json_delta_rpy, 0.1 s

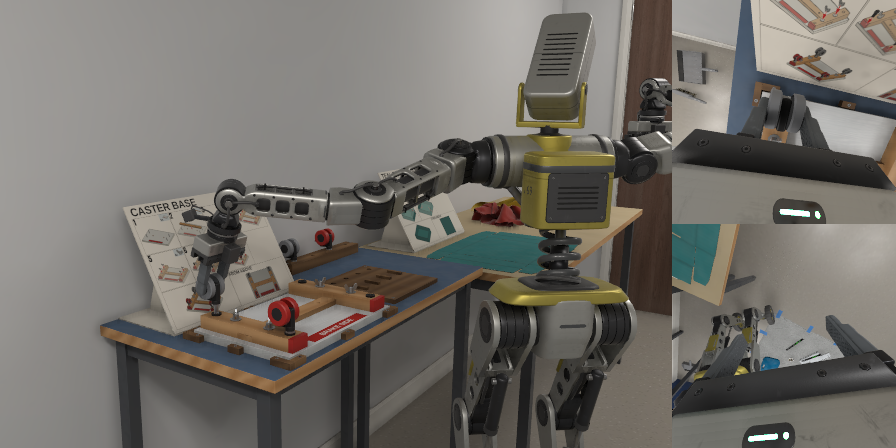R 291 -409 319, 0 0 -100, 0 -100 0, 110. L -91 789 108, 21 24 -95, 76 -65 0, 41. Base. Camera -1447 664 506, 98 -10 -19, -11 -99 0

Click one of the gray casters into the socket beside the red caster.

{"left": {"position": {"x": 0.0, "y": -0.1, "z": -5.6}, "grip": 0.29}}
